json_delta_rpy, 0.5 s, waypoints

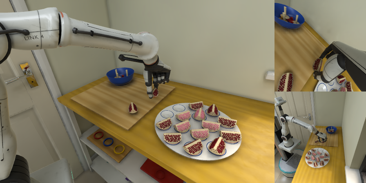R 661 168 90, -1 1 -100, 83 56 -1, 37, tips 21 27 176, 22 106 177, 9 63 89, -14 60 80, -31 59 72. Base. Camera 282 -365 452, 41 77 -48, 86 -51 -9

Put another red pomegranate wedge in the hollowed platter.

{"arm": {"position": {"x": 60.1, "y": -91.6, "z": -17.2}, "rotation": {"roll": -0.3, "pitch": -0.2, "yaw": -3.0}, "grip": 0.16, "thumb": {"thumb_x": 0.6, "thumb_y": 6.7, "thumb_z": -0.9}, "index": {"index_x": 0.6, "index_y": -6.4, "index_z": -0.9}, "middle": {"middle_x": 0.0, "middle_y": -0.5, "middle_z": 0.3}, "ring": {"ring_x": -0.5, "ring_y": -0.3, "ring_z": -0.1}, "little": {"little_x": 0.6, "little_y": 0.1, "little_z": 0.1}}, "base": {"forward": 0.1, "left": 0.2, "turn_left": 0.0}}
